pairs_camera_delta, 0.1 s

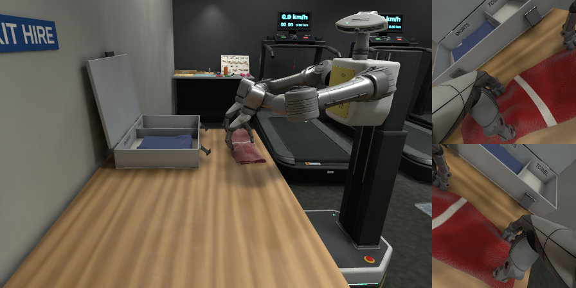R 116 -80 1533, 29 89 34, -96 29 5, 70, tips 12 8 134, 25 94 136, 7 95 135, -11 91 132. L 122 -4 1322, 29 90 34, 96 -29 -5, 81, tips 11 -3 134, 25 -99 135, 6 -100 135, -11 -100 132. Base. Camera 479, 2 -94 -34

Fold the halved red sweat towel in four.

R: position x=-1 y=-3 z=+0 rotation rx=+0.1 ry=+1.2 rz=-3.2 grip=+13 thumb thumb_x=-1 thumb_y=-7 thumb_z=+0 index index_x=+0 index_y=+9 index_z=+0 middle middle_x=+0 middle_y=+7 middle_z=+0 ring ring_x=+0 ring_y=+11 ring_z=+0 | L: position x=-1 y=-2 z=-1 rotation rx=+0.4 ry=+1.3 rz=-3.6 grip=-1 thumb thumb_x=-1 thumb_y=+0 thumb_z=+0 index index_x=+0 index_y=+0 index_z=+0 middle middle_x=+1 middle_y=+0 middle_z=+0 ring ring_x=+0 ring_y=+1 ring_z=+0 | base forward=+0 left=+0 turn_left=+0.0
